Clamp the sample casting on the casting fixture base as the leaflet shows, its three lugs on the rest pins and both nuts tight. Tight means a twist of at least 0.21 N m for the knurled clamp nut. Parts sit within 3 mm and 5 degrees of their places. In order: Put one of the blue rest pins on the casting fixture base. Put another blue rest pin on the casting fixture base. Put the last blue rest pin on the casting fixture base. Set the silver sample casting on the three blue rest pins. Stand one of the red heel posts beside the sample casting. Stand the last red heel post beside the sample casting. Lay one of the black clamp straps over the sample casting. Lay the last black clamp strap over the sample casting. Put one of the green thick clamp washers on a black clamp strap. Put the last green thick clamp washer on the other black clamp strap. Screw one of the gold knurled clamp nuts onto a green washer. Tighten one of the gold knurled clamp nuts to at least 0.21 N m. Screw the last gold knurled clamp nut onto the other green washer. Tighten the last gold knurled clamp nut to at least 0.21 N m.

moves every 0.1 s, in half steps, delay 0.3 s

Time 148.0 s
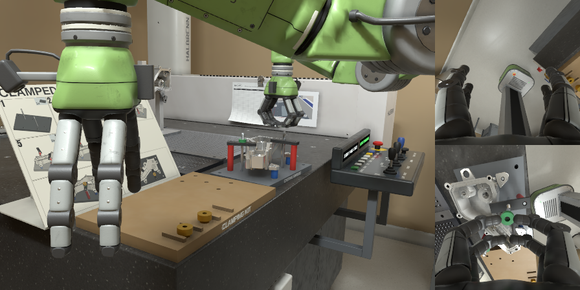C512 R545540519499600500573501431017t518484631i518517631m482510628r482490628e592497461 L473530337500600500491500600126t518574647i518426647m482426647r482574647e548486345

hold
hold
hold
hold
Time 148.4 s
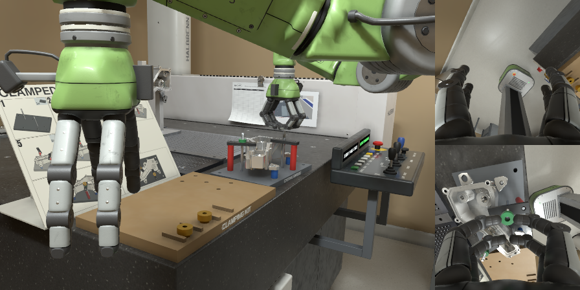C512 R546541519500600500573500432017t518484631i518517631m482510628r482490628e593497460 L473530337500600500491500600126t518574647i518426647m482426647r482574647e548486345

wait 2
R500500500
R499502498
R499506498
R502508499
R502508499
R502508499
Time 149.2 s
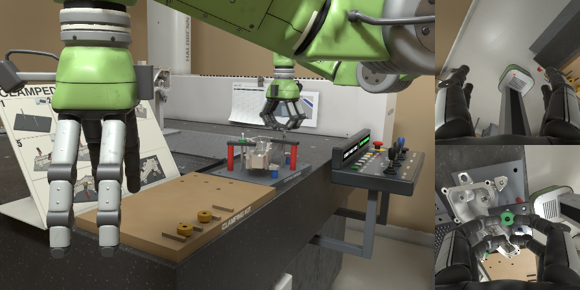C512 R546542519500600500573500432017t518484631i518517631m482510628r482490628e592498460 L473530337500600500491500600126t518574647i518426647m482426647r482574647e548486345

R502508499
R502508499
R502510499
R502510499
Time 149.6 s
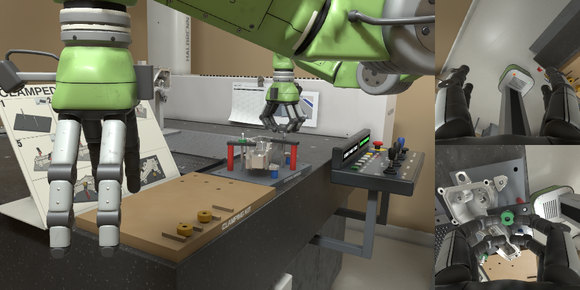C512 R546544519500600500573500432017t518484631i518517631m482510628r482490628e593498460 L473530337500600500491500600126t518574647i518426647m482426647r482574647e548486345

R502508499
R502508499
R502510499
R502510499
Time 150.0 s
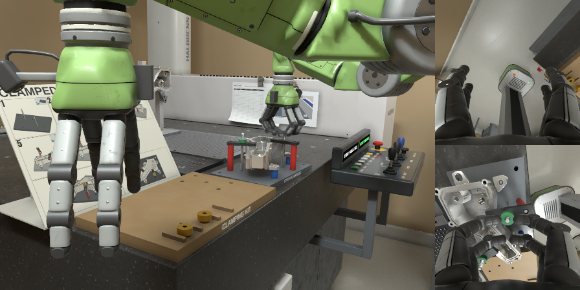C512 R546546519500600500573500431017t518484631i518517631m482510628r482490628e593500460 L473530337500600500491500600126t518574647i518426647m482426647r482574647e548486345

R502508499
R502508499
R502506499
hold
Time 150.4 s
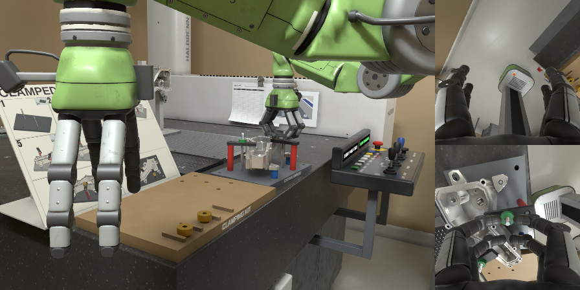C512 R546548519500600500573500432017t518484631i518517631m482510628r482490628e593500460 L473530337500600500491500600126t518574647i518426647m482426647r482574647e548486345

R502502499
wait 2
R502500499t500502499i500496499
Rt500500501i500499500
Rt500499500i500501500m500501500r500499500
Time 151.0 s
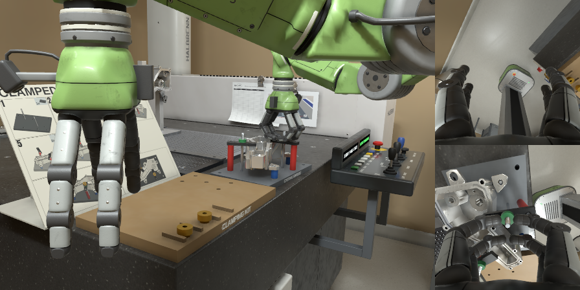C512 R546549519500600500573500431017t518484631i518517631m482510628r482490628e593501460 L473530336500600500491500600126t518574647i518426647m482426647r482574647e548486345

Rt500498500i500502500m500502500r500498500
Rt500497500i500502500m500503500r500497500
Rt500497500i500503500m500504500r500496500
Rt500493501i500507500m500509501r500491501
Rt500493501i500508500m500509502r500491502
Rt500493501i500508500r500492502
Rm500504502
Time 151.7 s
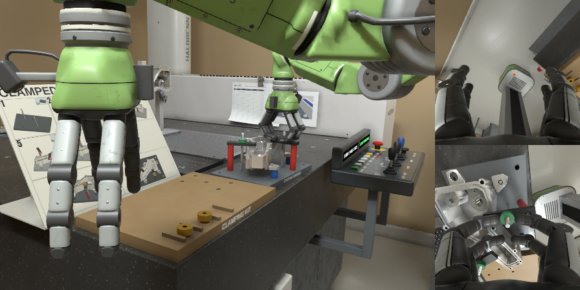C512 R546549519500600500573500432023t518481630i518519630m482514628r482487628e593501460 L473530336500600500491500600126t518574647i518426647m482426647r482574647e548486345

Rt500503500m500500501r500500501
R499490492t500507500i500496501m500497501r500504501
R495478483
R480476459500498500500t500504500
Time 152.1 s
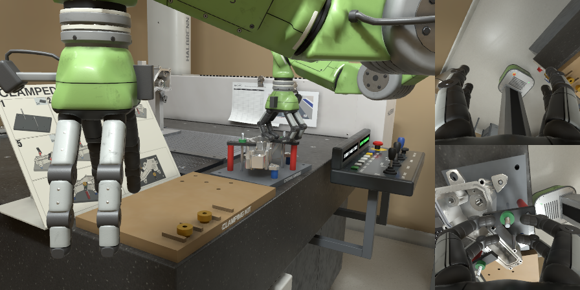C512 R546549519500600500573500432037t518474631i518527630m482522630r482478630e593501460 L473530336500600500491500600126t518574647i518426647m482426647r482574647e548486345

R464486428500496500500i500495500
R456496410498492501500i500495500
R454504404498492501500t500499499i500497498m500496498r500503498
R453508403498492501500t500499500i500499500m500499500r500500499
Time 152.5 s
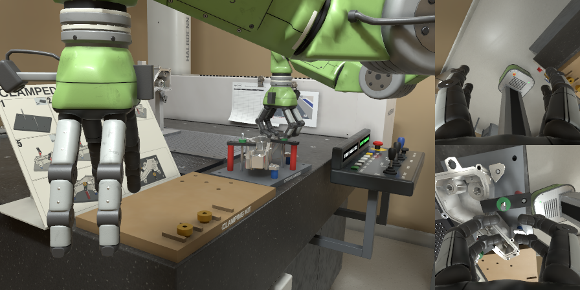C512 R543546513500600500574500432026t518481631i518523631m482519631r482482631e593500457 L473530337500600500491500600126t518574647i518426647m482426647r482574647e548486345

R454508404498490501500i500498500m500499500r500501500
R454508404498490501500t500503499i500495499m500497499r500503499
R454508404498490501500t500501500i500499500m500501500r500499501
R452508405498490501500
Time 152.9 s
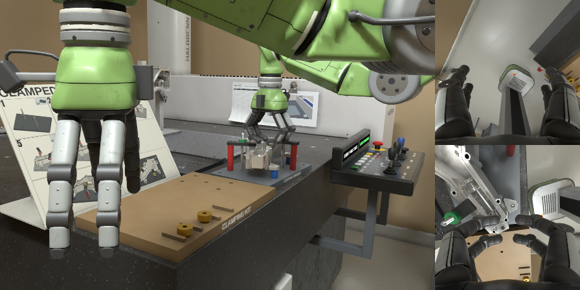C512 R532547491500600500578500437023t518481630i518520630m482517630r482483630e594502450 L473530336500600500491500600126t518574647i518426647m482426647r482574647e548486345

R452508405498490501500i500501501
R452508405498490501500
R454508404498490501500
R453506403498490501500
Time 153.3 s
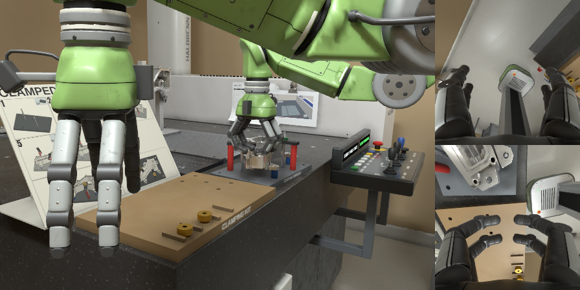C512 R522549470500600500582500443020t518482630i518518630m482517630r482483630e592504445 L473530336500600500491500600126t518574647i518426647m482426647r482574647e548486345

R451506403499490503500
R452508405499490503500
R452508405498490501500
R453508407498492501500
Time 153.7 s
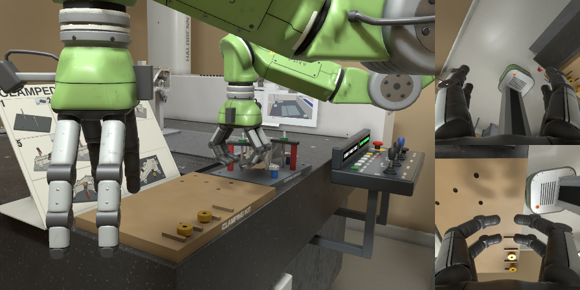C512 R511551449501600501586500450020t518482630i518518631m482518630r482482631e587504441 L473530336500600500491500600126t518574647i518426647m482426647r482574647e548486345

R453508407499492503500
R461516421
R473528442496496502500
R484530468
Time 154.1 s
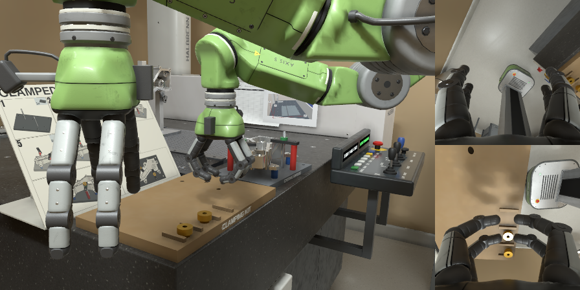C512 R500553428501600501590500456020t518482630i518518631m482518630r482482631e577503435 L473530336500600500491500600126t518574647i518426647m482426647r482574647e548486345

R493522488
R499514498499500503500
R503506501
hold
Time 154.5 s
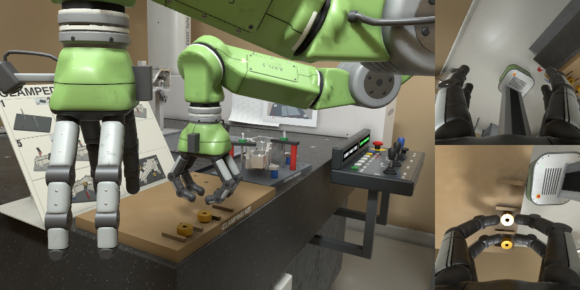C512 R495559416501600500591499458020t518482630i518518631m482518630r482482631e570502430 L473530336500600500491500600126t518574647i518426647m482426647r482574647e548486345

hold
hold
hold
hold
hold
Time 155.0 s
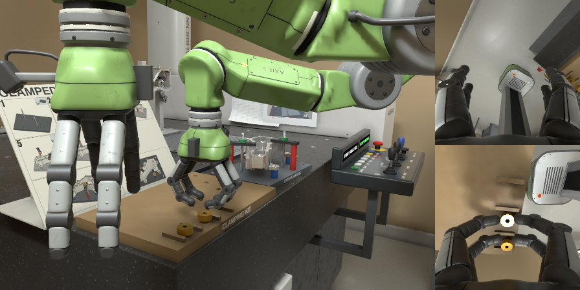C512 R494560416500600500591500458020t518482630i518518631m482518630r482482631e570503430 L473530336500600500491500600126t518574647i518426647m482426647r482574647e548486345

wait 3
R503508503
R503516503
R503522503
R503524501t500503500i500497500m500498500r500503500
R503520501t500506500i500495500m500496500r500505500
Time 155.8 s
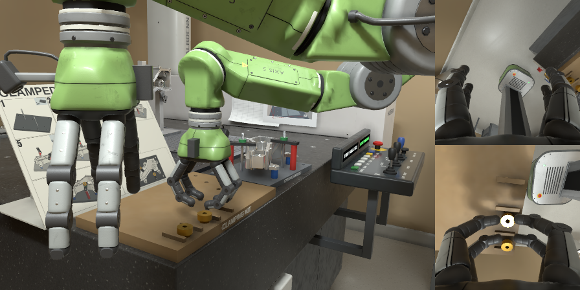C512 R495561416500600500591500458020t518482630i518518631m482518630r482482631e571503430 L473530336500600500491500600126t518574647i518426647m482426647r482574647e548486345

R504514500i500495500r500505500
R503506501t500504500i500495500m500496500r500505500
R503502501t500503500i500495500m500496500r500505500
R503500501t500503500i500495500m500496501r500505500
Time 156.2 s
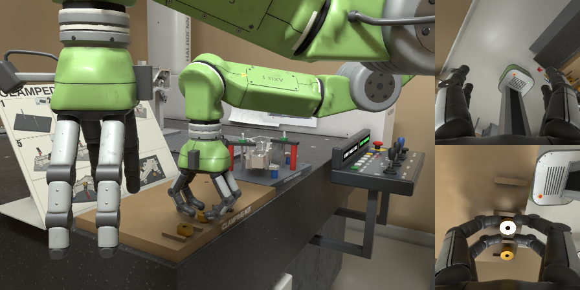C512 R495566417500600500591500458015t518485630i518516631m482516630r482484631e571504430 L473530336500600500491500600126t518574647i518426647m482426647r482574647e548486345

Rt500503500i500495500m500496501r500505500
Rt500504500i500498500m500495500r500503500
Rt500501500i500501500m500495500r500500499
Rt500500499i500497498m500497498r500504498
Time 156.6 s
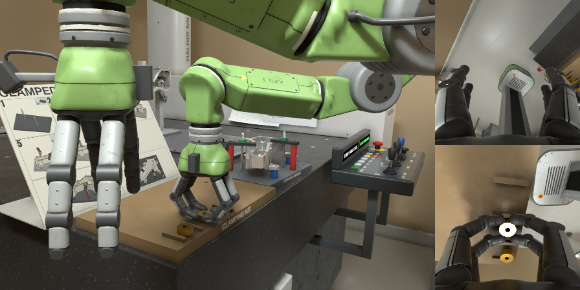C512 R495567416500600500591500458005t518490631i518510631m482511630r482490631e571504430 L473530336500600500491500600126t518574647i518426647m482426647r482574647e548486345

Rt500503497i500491495m500494495r500509495
Rt500506495i500487492m500490492r500513492
Rt500507496m500489493
Rt500507496i500489494m500489494r500511493
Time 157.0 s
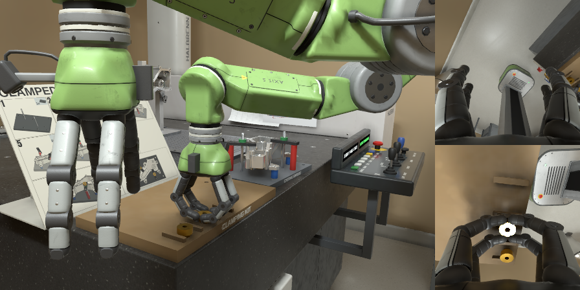C512 R495567416500600500591500458001t518491630i518508630m482508631r482492631e571504430 L473530336500600500491500600126t518574647i518426647m482426647r482574647e548486345

R503492501
R504486505r500511494
R516476526500494500500
R528466549500488500500
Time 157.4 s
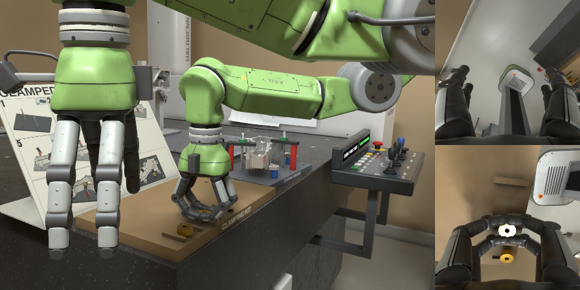C512 R495567416500600500591500458000t518493629i518505629m482506629r482495629e571504430 L473530336500600500491500600126t518574647i518426647m482426647r482574647e548486345

R539468570500480500500i500489494
R547472587500474500500
R552476593502468499500m500489494r500512493
R552476593502464499500t500507496
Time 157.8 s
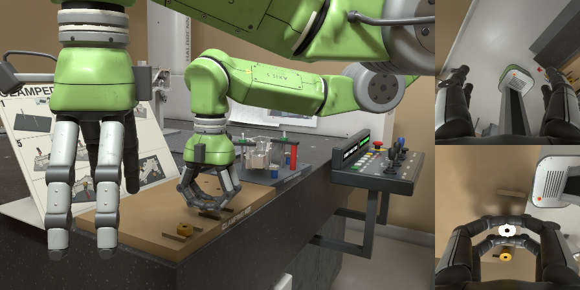C512 R497563422500600500593500462000t519493629i518505629m482506629r482495629e574505432 L473530336500600500491500600126t518574647i518426647m482426647r482574647e548486345

R550476594501462497500
R549476592501462497500
R549476592502462499500
R550476594502460499500
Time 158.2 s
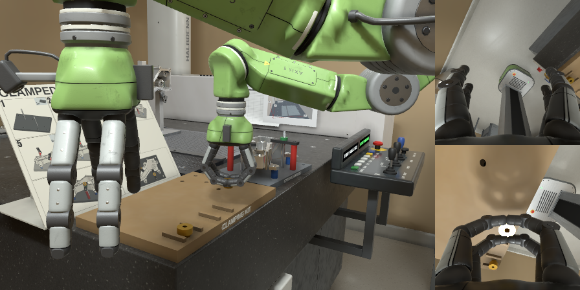C512 R508557441499600500599501485000t519493629i518505629m482506629r482495630e585506438 L473530336500600500491500600126t518574647i518426647m482426647r482574647e548486345

R552476593502462499500
R552476593502464499500
R552476593501464497500
R550476594501462497500
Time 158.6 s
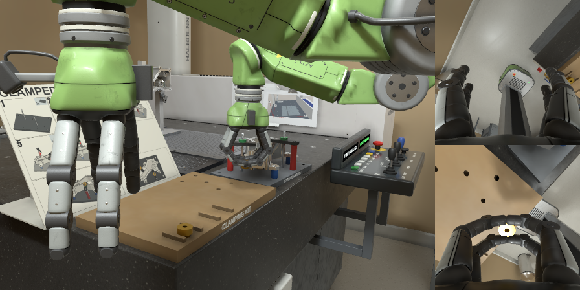C512 R518552462499600500599501514000t519493629i518505630m482506629r482495630e592504442 L473530336500600500491500600126t518574647i518426647m482426647r482574647e548486345

R549476592502460499500
R552476593502460499500
R552476593502462499500
R551474591502464499500
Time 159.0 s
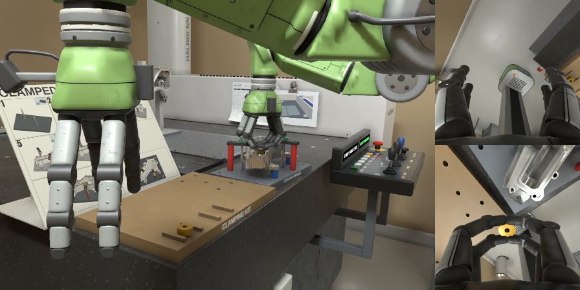C512 R528547482500600499591501541000t519493629i518505630m482506629r482495630e595500446 L473530336500600500491500600126t518574647i518426647m482426647r482574647e548486345

R549474592502466499500
R548476590502470499500e493468538 Le498502501
R543484577502476499500
R533490560502482499500
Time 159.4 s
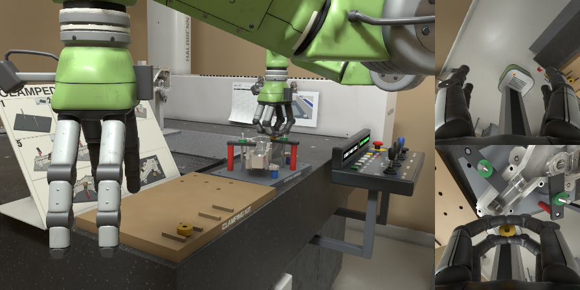C512 R539542503500600499576501565000t519493629i518505630m482506629r482495630e595495452 L473530336500600500491500600126t518574647i518426647m482426647r482574647e548486345

R523500538502490499500
R514504522502496499500
R508506508502498499500
R503502501
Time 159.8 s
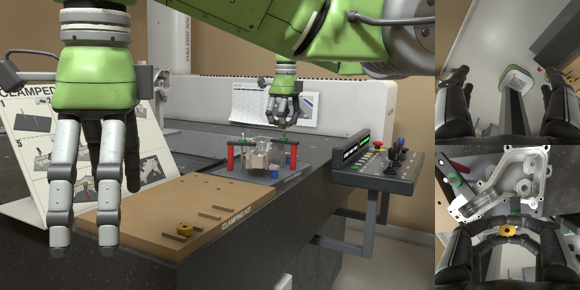C512 R548538521500600499561501579000t519493629i518505630m482506629r482495630e594489460 L473530337500600500491500600126t518574647i518426647m482426647r482574647e548486345

R502500499
hold
hold
hold
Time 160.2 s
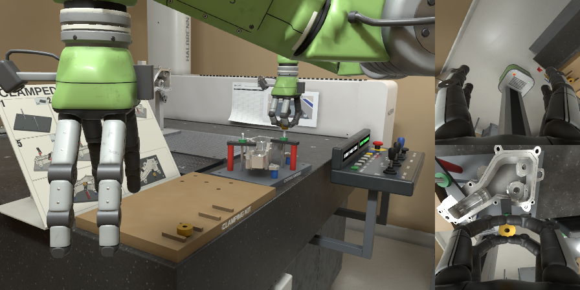C512 R550540523500600500560500580000t519493629i518505630m482506629r482495630e594490461 L473530337500600500491500600126t518574647i518426647m482426647r482574647e548486345

hold
R501500497
R500500496
hold
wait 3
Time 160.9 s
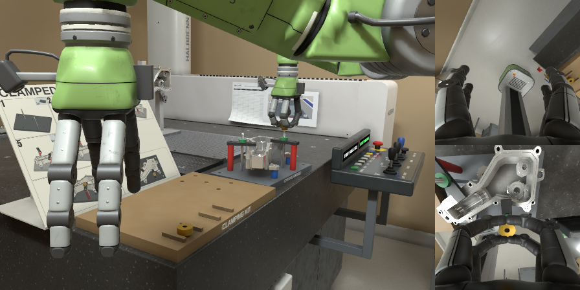C512 R549540523500600500560500580000t519493629i518505630m482506629r482495630e594490461 L473530337500600500491500600126t518574647i518426647m482426647r482574647e548486345

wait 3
R502500499
R503504501
R503508501
R502508499
R501508497
R502508499
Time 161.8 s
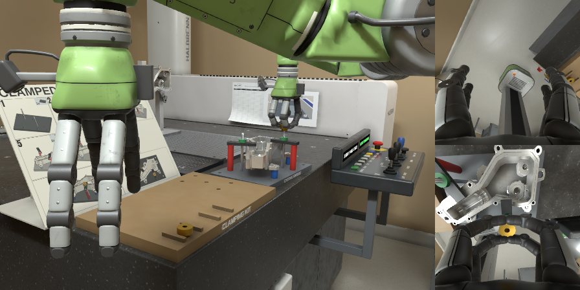C512 R549541523500600500560500580000t519493629i518505630m482506629r482495630e594490461 L473530337500600500491500600126t518574647i518426647m482426647r482574647e548486345

R502508499
R502508499
R502508499
R502506499
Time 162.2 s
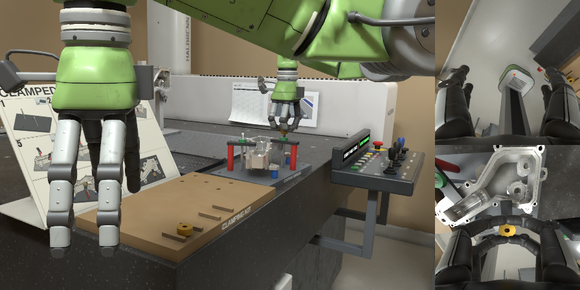C512 R549543523500600500560500580000t519493629i518505630m482506629r482495630e594491461 L473530337500600500491500600126t518574647i518426647m482426647r482574647e548486345

hold
hold
hold
R502502499500548500500
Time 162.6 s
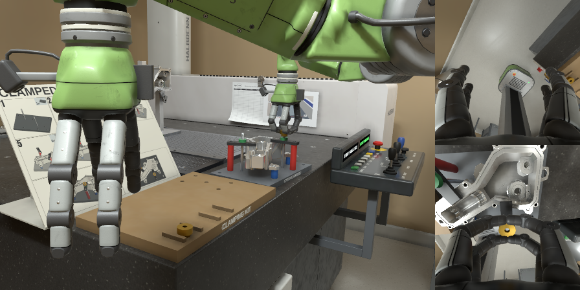C512 R549544523500600500560500580000t519493629i518505630m482506629r482495630e594492460 L473530336500600500491500600126t518574647i518426647m482426647r482574647e548486345

R502502499500598500500
R500502500500616500500
R500502500501618502500
R500502500501616502500
R500502500498618501500
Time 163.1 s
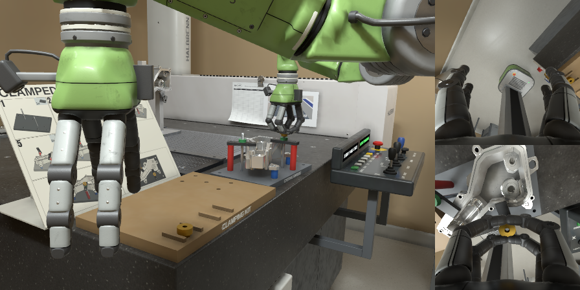C512 R549544523500600500584500553000t519493629i518505629m482506629r482495630e594494461 L473530336500600500491500600126t518574647i518426647m482426647r482574647e548486345

R500502500498618501500
R500502500500616500500
R500502500499618498500
R500502500500618500500
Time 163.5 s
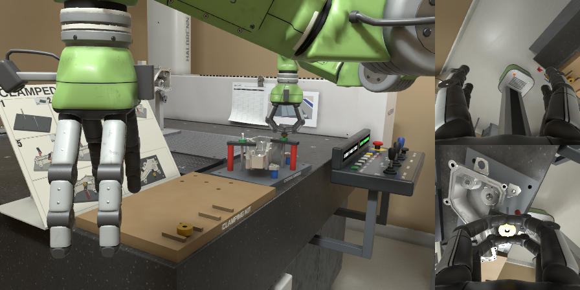C512 R549545523500600500595500468000t519493629i518505629m482506629r482495630e594497461 L473530336500600500491500600126t518574647i518426647m482426647r482574647e547486345

R500504500500618500500
R500504500498618501500
R502504499498616501500
R502504499500618500500
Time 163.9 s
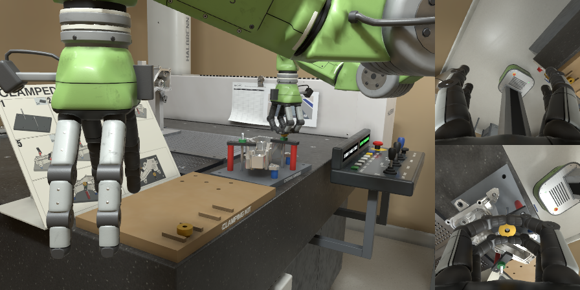C512 R549545523500600501535501406000t519493629i518505629m482506629r482495630e593501462 L473530336500600500491500600126t518574647i518426647m482426647r482574647e547486345

R502504499500618500500
R502504499498618501500
R502504499498618501500
R503504501498616501500
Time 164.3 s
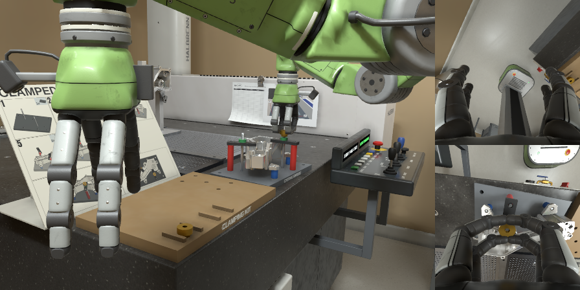C512 R549545523500600501449501414000t519493629i518504629m482506629r482495630e593504462 L473530336500600500491500600126t518574647i518426647m482426647r482574647e547486345

R502504499498618501500
R502504499500618500500
R502504499500618500500
R504504498498616501500
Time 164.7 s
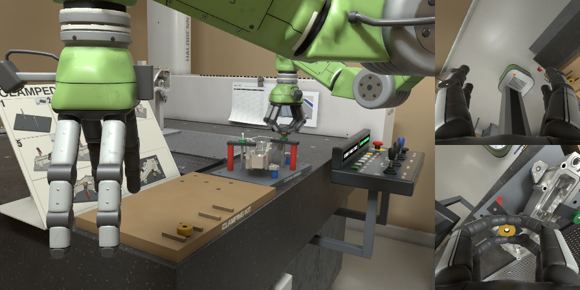C512 R549545523500600500401500485000t519494629i518503629m482506629r482495630e592506463 L473530336500600500491500600126t518574647i518426647m482426647r482574647e548486345

R504504498498618501500
R502504499498618501500
R501506497498618501500t500503498i500495496m500494496r500507496
R501506497500600500500t500496500i500505499m500503499r500497499
